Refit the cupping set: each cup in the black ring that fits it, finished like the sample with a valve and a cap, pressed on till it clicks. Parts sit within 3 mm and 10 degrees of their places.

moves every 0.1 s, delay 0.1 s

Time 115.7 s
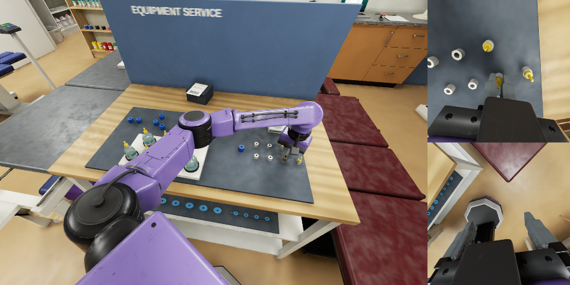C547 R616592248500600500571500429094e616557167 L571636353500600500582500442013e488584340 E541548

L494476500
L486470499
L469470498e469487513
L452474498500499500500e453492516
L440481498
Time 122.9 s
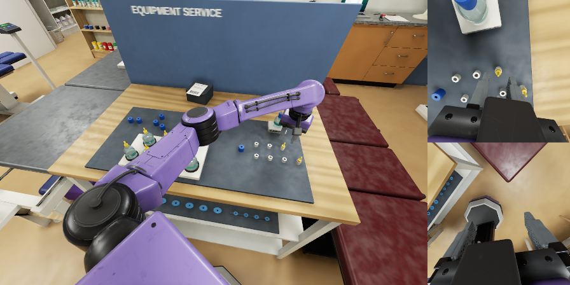C547 R616592248500600500571500429094e616556167 L574625369505599509586500449035e492580338 E541548

hold
L499507501
L499515501
L499523501
L500525500
L500522500
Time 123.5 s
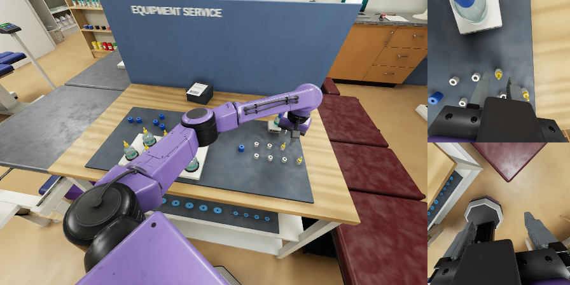C547 R616592248500600500571500429094e616556167 L574629369505599509586500449035e491581339 E541548

L500515500
L500508500500500499500
hold
hold
hold
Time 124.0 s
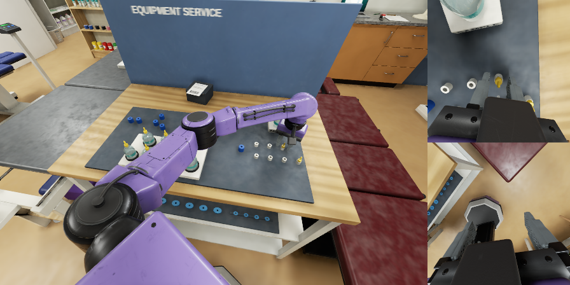C547 R616592248500600500571500429094e616556167 L574635369506599509586500449035e491584338 E541548

L499500500500500500475
hold
hold
L500500500
L500499500
L500492500500500500497
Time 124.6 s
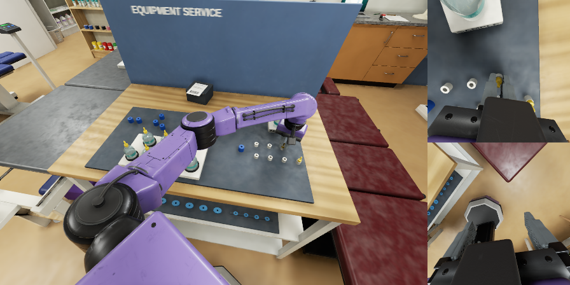C547 R616592248500600500571500429094e616556167 L574636369506599509586500449012e491584339 E541548

L499484500500500500497e500495501
L494475500500500500497e495492504
L485470499500500500497e484492508
L468470499500500500497e466492515
L452474498500500500497e450492519
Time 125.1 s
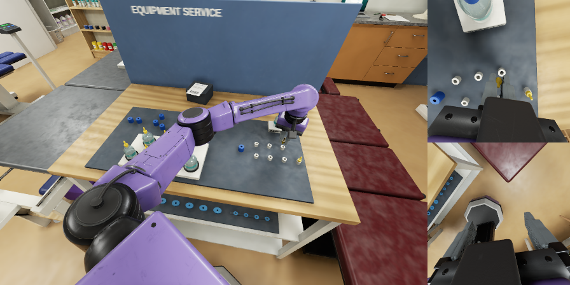C547 R615592248500600500571500429094e616557167 L570627369506599509586500449012e488581340 E541548

L439480498500500501505e439495518
L434485498499499501500
L433488497
L433490497
L433490497e436496497
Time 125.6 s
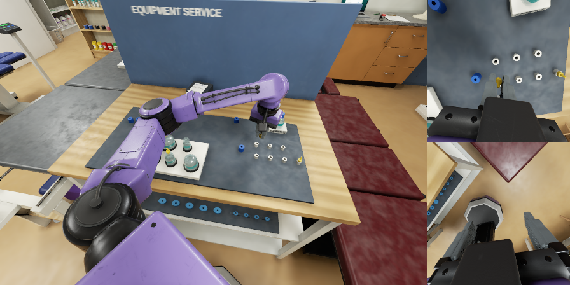C547 R616592248500600500571500429094e616557167 L544618368506599510586500449012e462579347 E541548

L433490497e438497492
L433490497e439497487
L433490497
L433490497
L433490497
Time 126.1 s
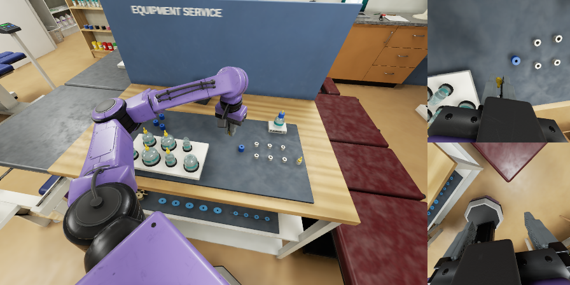C547 R616592248500600500571500429094e616556167 L514613366506599510586500449012e433576343 E541548

L432490497
L433491497
L437493497
L444496497499499501500
L457501498
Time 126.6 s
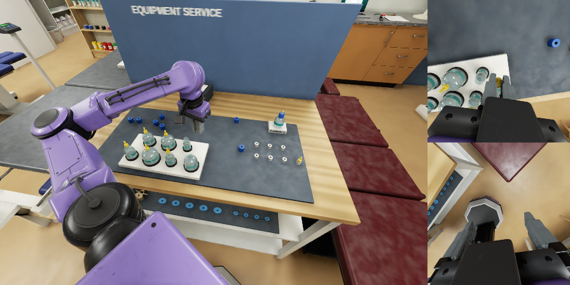C547 R616592248500600500571500429094e617556167 L484609365506599510586500449012e408573327 E541548

L471504499
L485504500
hold
hold
hold
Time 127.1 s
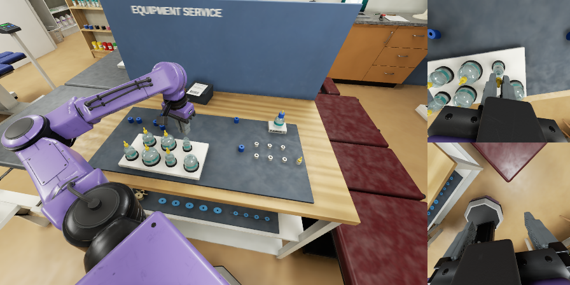C547 R616592248500600500571500429094e616556167 L474610365505599509587500450012e400572318 E541548

L500506499
L499513499
L499517499
L499517500
L500513500
L500510500
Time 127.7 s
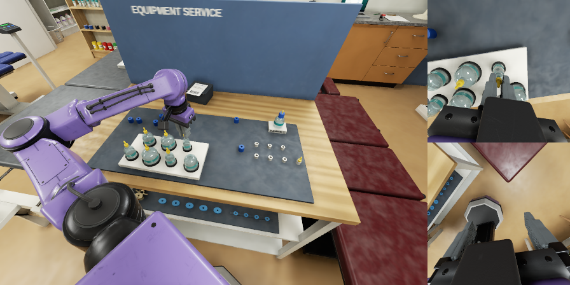C547 R616592248500600500571500429094e617556167 L474615364505599509587500450012e399572317 E541548

L500505500
hold
hold
L500500500500500500522
hold
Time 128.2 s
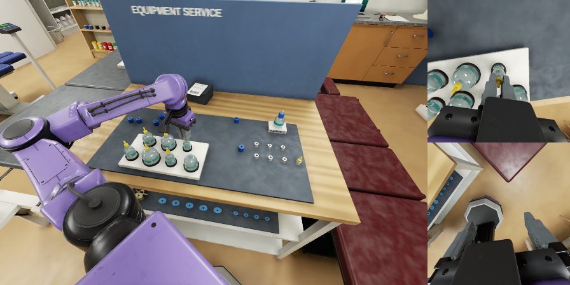C547 R616592248500600500571500429094e616556167 L474618364505599509587500450012e399572317 E541548

hold
hold
L500498500
L500490500
L501481500
L506472499
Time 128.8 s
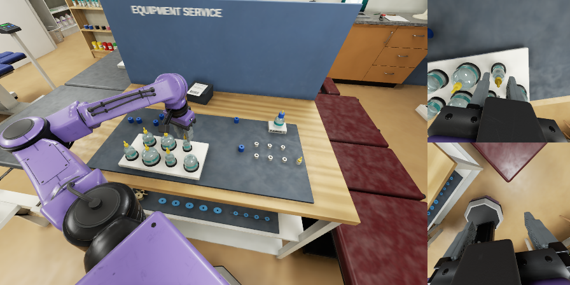C547 R616592248500600500571500429094e616556167 L474617364505599509587500450034e399572317 E541548

L514469498499501500500
L531475496
L547485494499502501500
L560497492499502501500
L566504492499503501500e551507541
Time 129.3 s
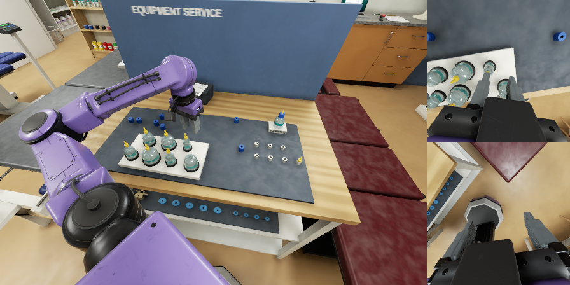C547 R616592248500600500571500429094e617556167 L483606363505600508586500449034e407572326 E541548

L567509491499503501500e554508537
L566511491499503501500e557508532
L566511491499503500500e560507526
L566512491498503500500e560508521
L567512491498503500500e563506517
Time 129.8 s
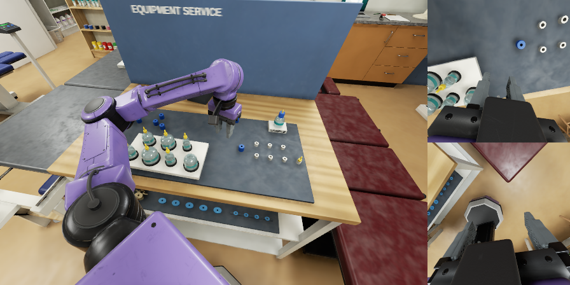C547 R616591248500600500571500429094e616556167 L513609360503600506584501445034e431574342 E541548

L567512491499503500500e565505511
L566512491499503500500e565505506
L566511491499503500500e564506500
L565512491499503500500e565507495
L566512491499503500500e566506489
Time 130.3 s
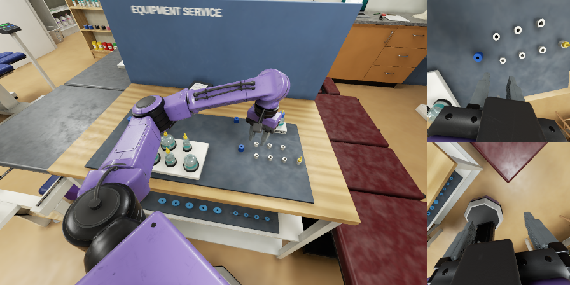C547 R616592248500600500571500429094e616556167 L543614356502600502581500441034e461577347 E541548

L566513491499503500500e566503484
L566513492e565504477
L561514493500502500500e563504472
L554514493500502500500
L540515495
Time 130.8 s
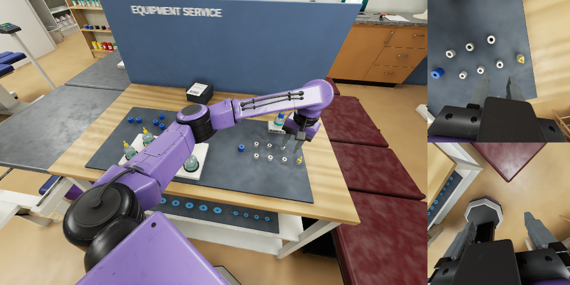C547 R616592248500600500571500429094e616557167 L573620352500600500579500438034e491579339 E541548

L526512498501501499500
L513508500
hold
hold
hold
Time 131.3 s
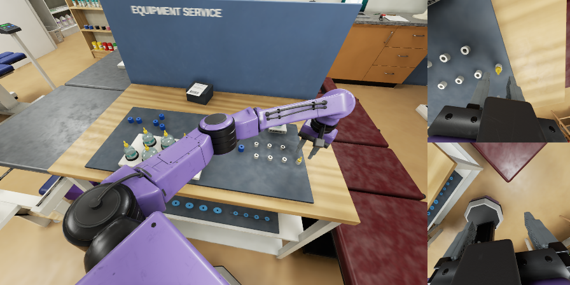C547 R616592248500600500571500429094e616556167 L585625350500600500578500437034e504579330 E541548

hold
L500508500
L500516500
L499523500
L500524501e498513499
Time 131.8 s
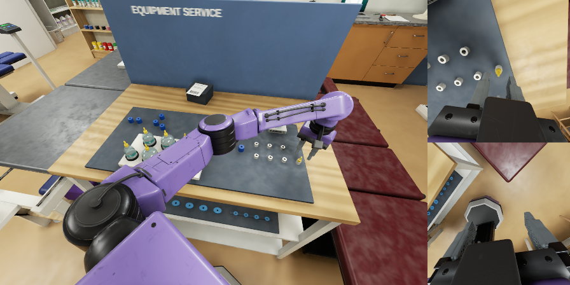C547 R616592248500600500571500429094e616556167 L585627350500600500578500437034e504580331 E541548

L500521501e499514498
L500516500e499509499
Le498504500
hold
L500500500
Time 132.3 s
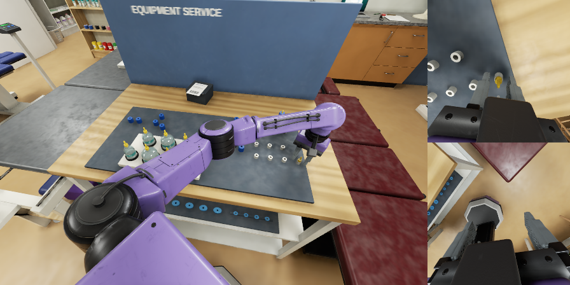C547 R616592248500600500571500429094e616556167 L584635350500600500578500437034e503584330 E541548

hold
hold
L500500500500500500475
hold
hold
hold
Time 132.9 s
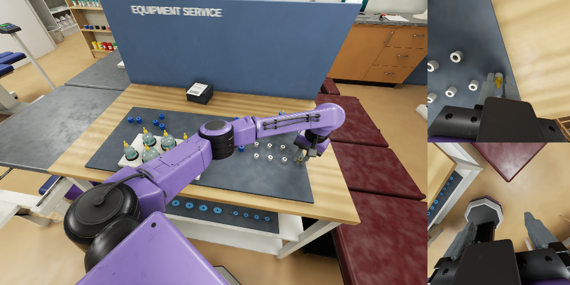C547 R616592248500600500571500429094e616556167 L585636350500600500578500437013e503584330 E541548

L500498500
L500492500500500500496
L499485500
L494476500
L486472499
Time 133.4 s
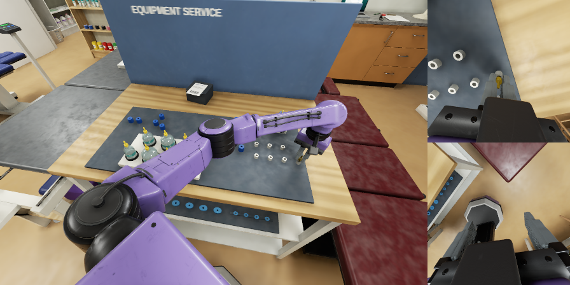C547 R616592248500600500571500429094e616556167 L584632350500600500578500437013e503583331 E541548

L471471498e469493522
L456475497e455498527
L444481497e444499529
L438485497e439496526
L436490496e439495521
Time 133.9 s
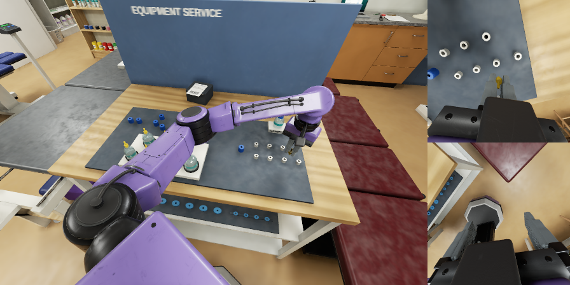C547 R616592248500600500571500429094e616556167 L568621349501600501578500437013e488581340 E541548

L436490495e439496515
L436490495499499501500e439494510
L436491495e439495505
L436491495e439495500
L436490496e439494495
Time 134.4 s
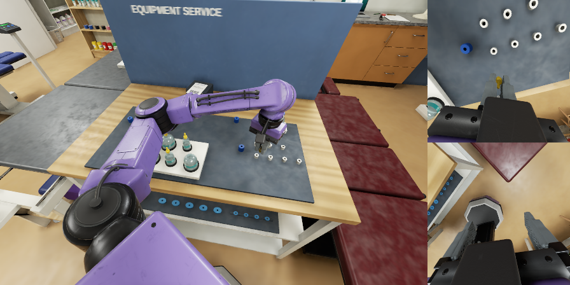C547 R616592248500600500571500429094e616557167 L539616347502600501578499438013e459578347 E541548

L436492496e441492491
L436492496e441491486
L436491495e440492480
L436490495499499501500e440492475
L436491495
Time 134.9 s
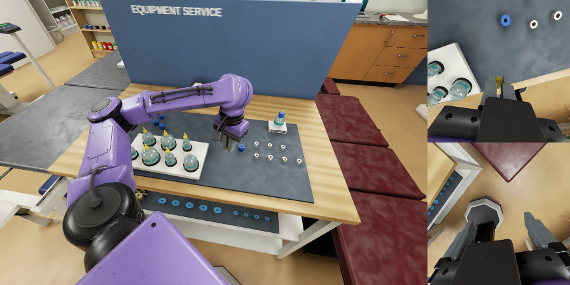C547 R616592248500600500571500429094e616556167 L511612345501600501578500438013e431575342 E541548

L437493496
L441495496
L448497496
L461501497
L474504499
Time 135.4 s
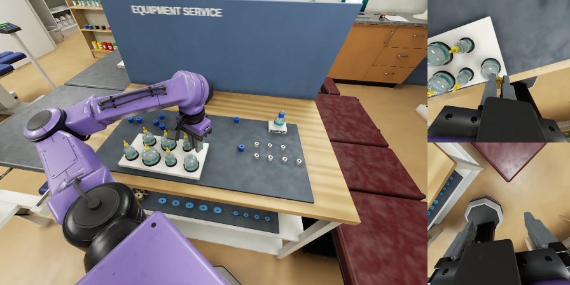C547 R616592248500600500571500429094e617556167 L485609343501600501579499438013e406572325 E541548

L487505500
hold
L499500500
hold
hold
L499506500
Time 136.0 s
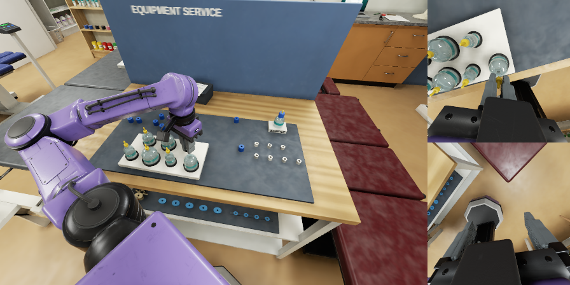C547 R616592248500600500571500429094e616556167 L480610343500600500579500438013e401572319 E541548

L499513500
L499517500
L499516500
L500513500500500500500
L500510500
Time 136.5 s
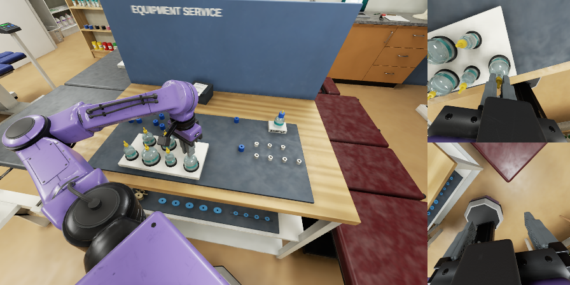C547 R616592248500600500571500429094e616556167 L480615343500600500579500438013e400572318 E541548

hold
L500502500
hold
hold
L500500499500500500530
hold
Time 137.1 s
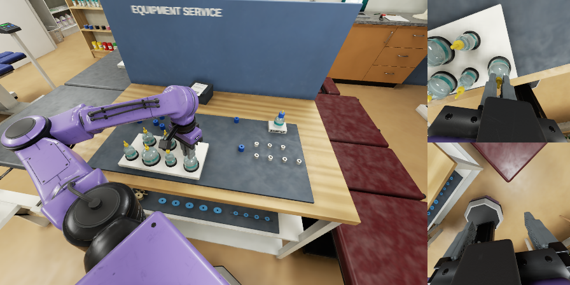C547 R616592248500600500571500429094e616556167 L480618343500600500579500438013e400572318 E541548

L500500500
hold
L500495500
L500485500
L498475502500499500500
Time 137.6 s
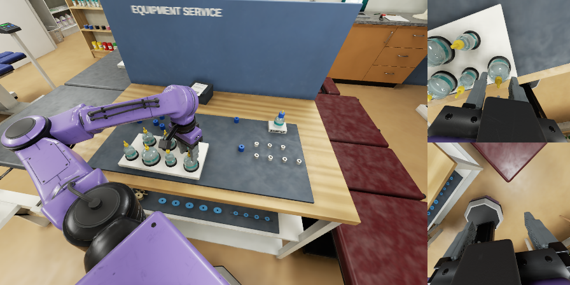C547 R616592248500600500571500429094e616556167 L480617343500600500579500439043e400572318 E541548

L496469507500496500500
L488471517500492500500
L479478531500487500500
L470488543500483501500
L466497549500480501500e496495493
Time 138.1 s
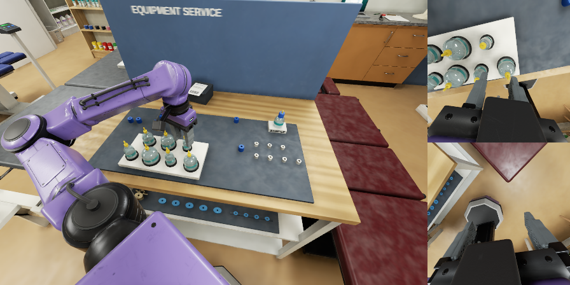C547 R616592248500600500571500429094e616556167 L474605350501600500585500448043e400572318 E541548

L465503549500479501500e496496495
L467506548500478500500
L468507547500478500500
L469507546501477500500
L468509545501477501500
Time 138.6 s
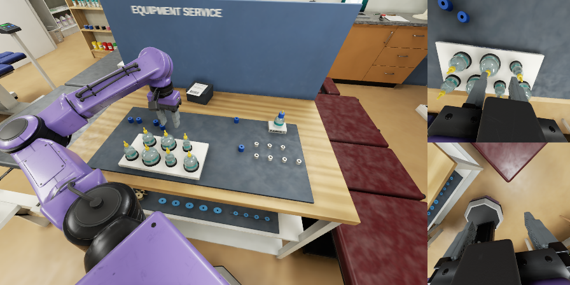C547 R616592248500600500571500429094e616557167 L459607372501600499598499479043e399571317 E541548

L468510546501478501500
L468516546501478501500
L469523546501478500500
L472531541501479500500
L478538532501482501500
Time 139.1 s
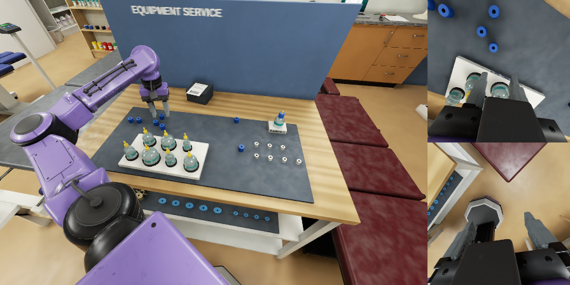C547 R616592248500600500571500429094e616557167 L445613392501600499599500514043e402572321 E541548

L486538521501487501500
L493532511501491501500
L497521504501495500500
hold
L499503500501499500500
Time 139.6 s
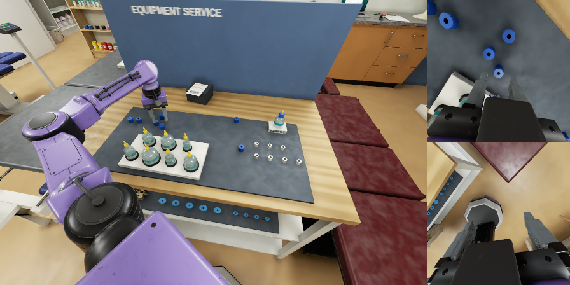C547 R616592248500600500571500429094e616556167 L440627400500600499595500531043e405574324 E541548

hold
hold
hold
L501507500
L501514499
L500521499
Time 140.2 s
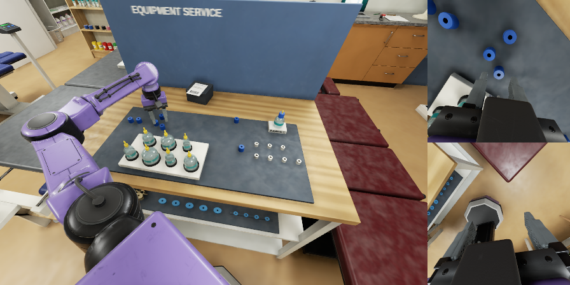C547 R616592248500600500571500429094e616556167 L440629400500600500595500531043e405574324 E541548

L500522499
L499520500
L500514500
L500508500
hold
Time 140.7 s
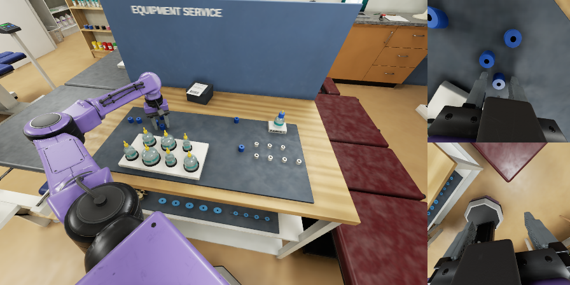C547 R616592248500600500571500429094e617556167 L440637400500600500595500531043e405574324 E541548

hold
hold
L500499500500500500460
L500500500500500500460
L500500500500500500463
hold
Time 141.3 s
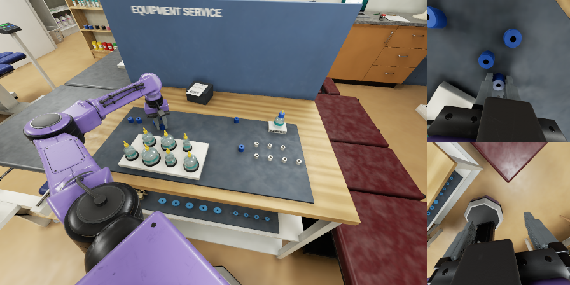C547 R616592248500600500571500429094e616556167 L440638400500600500595500531023e405574324 E541548

L500498500
L500492500
L500484500
L499471499
L499460497500499500500
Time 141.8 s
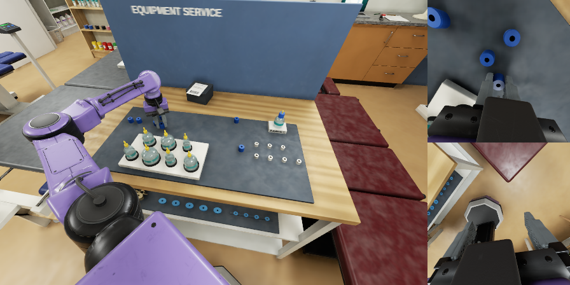C547 R616592248500600500571500429094e617556167 L440634400500600500595500531023e405574324 E541548

L496450490500498500500
L492446482500497500500
L486449470500496500500
L482457460499496500500e479491470
L478469450499496500500e474490460
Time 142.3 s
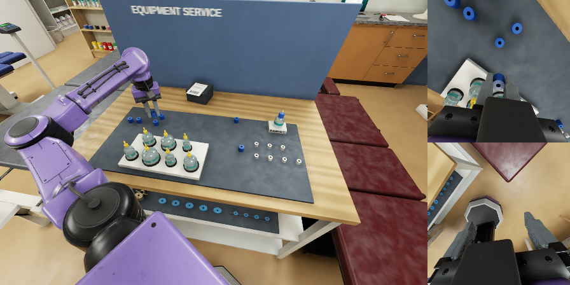C547 R616592248500600500571500429094e616556167 L437612392500600501594499535023e400572319 E541548

L476480445499496500500e473487451
L475489442499496500500e474490444
L475495441498496500500e478493442
L476498445498497500500e483497444
L479501451498497500500e488500449
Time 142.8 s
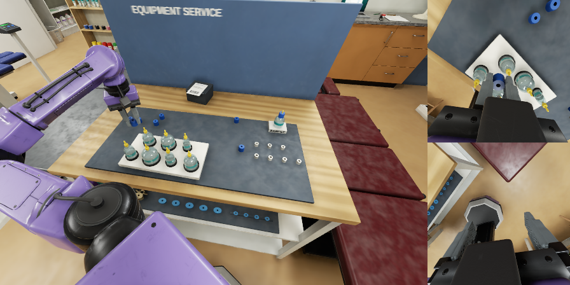C547 R616592248500600500571500429094e617556167 L426605367500600501591499540023e389568297 E541548

L484505463
L490507475
L495506487
hold
hold
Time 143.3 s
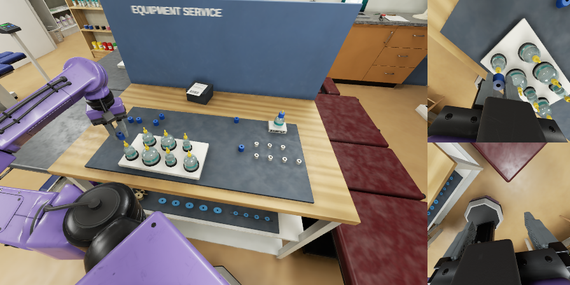C547 R616592248500600500571500429094e617556167 L420606354500600500591500542023e386569280 E541548

hold
hold
L500507500
L500516500
L500523500
L500525500
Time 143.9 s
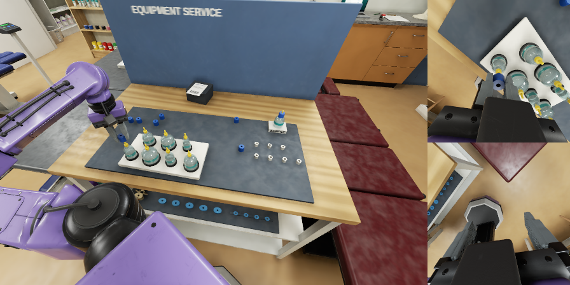C547 R616592248500600500571500429094e616556167 L420610354500600500591500542023e385570280 E541548

L500523500
L500519500
L500515500
L500512500
L500511500e500509498
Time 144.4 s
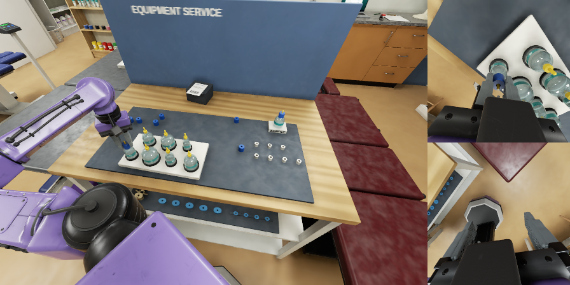C547 R616592248500600500571500429094e616556167 L420619354500600500591500542023e385574279 E541548

L500513500
hold
hold
L500505500
L500499500
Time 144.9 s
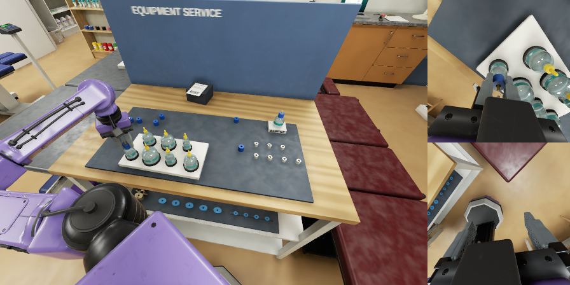C547 R615592248500600500571500429094e616557168 L420620355500600501591500542023e385575279 E541548

L500496500
L500493500
L500493499
hold
hold
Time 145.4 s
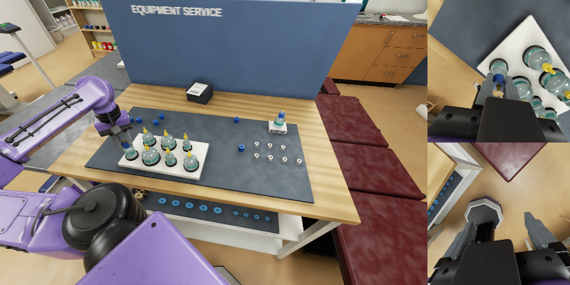C547 R616592248500600500571500429094e616556167 L420618354500600500591500542023e385574279 E541548

hold
L500503501
L500505500
L500505500
hold
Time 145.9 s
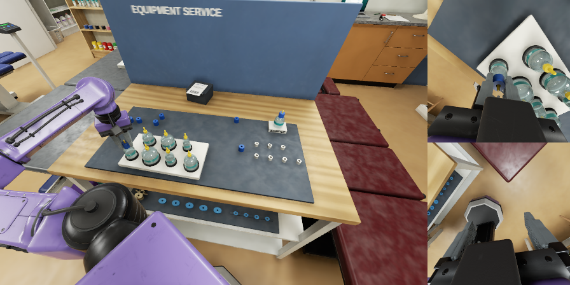C547 R616592248500600500571500429094e616556167 L420619354500600500591500542023e385574279 E541548

hold
hold
L500500500500500500519
hold
hold
hold
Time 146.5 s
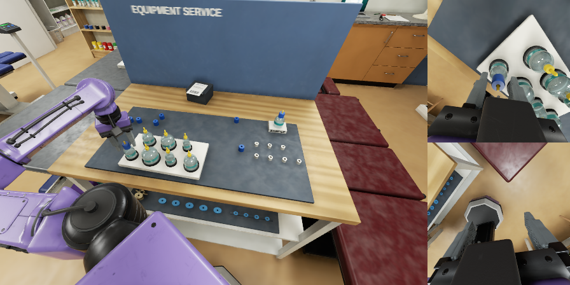C547 R616592248500600500571500429094e616556167 L420619354500600500591500542042e385574279 E541548

L500498500
L500490500
L500480501
L501472505
L503470512500501500500
L506477528500503500500
